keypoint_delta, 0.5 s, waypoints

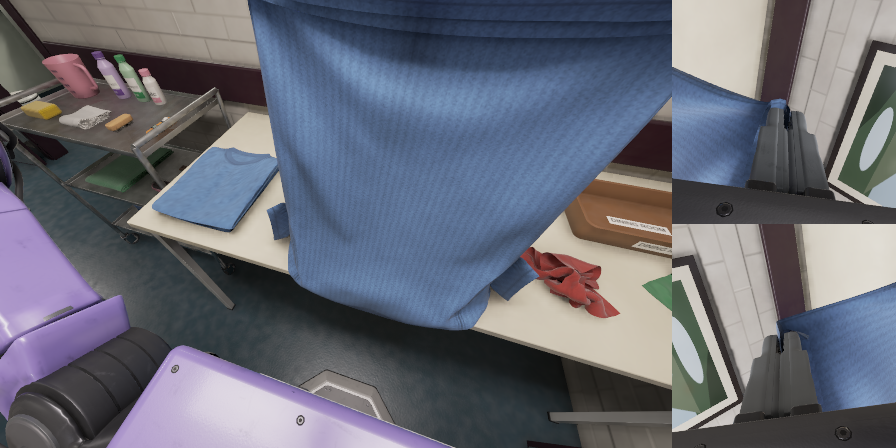R 335 28 255, 25 58 78, -16 82 -55, 4. L -107 29 392, 24 58 78, 17 -82 55, 4. Base. Head 17 52. Camera 555, 0 78 62, 100 0 0

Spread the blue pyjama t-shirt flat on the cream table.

R522557571498512493499504497 L521558570499510494500502497 B500500500
